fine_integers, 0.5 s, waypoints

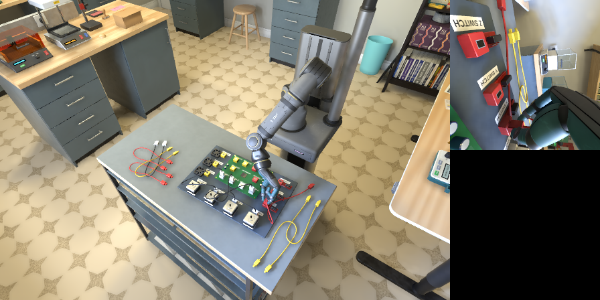R 516 149 898, 61 8 -79, 3 99 12, 4, tips 13 28 104, 14 51 106, 5 38 52. Base. Camera 1011 396 1758, -51 -45 -73, -61 79 -5
51586,14869,89782,932,24870,1395,389,1266,2775,10416,1357,5072,10586,543,3777,5246,0,0,0

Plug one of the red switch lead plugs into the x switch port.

51579,14854,89724,823,24927,1307,1940,1300,1568,10422,1221,6160,10489,543,3677,5646,2,22,-1
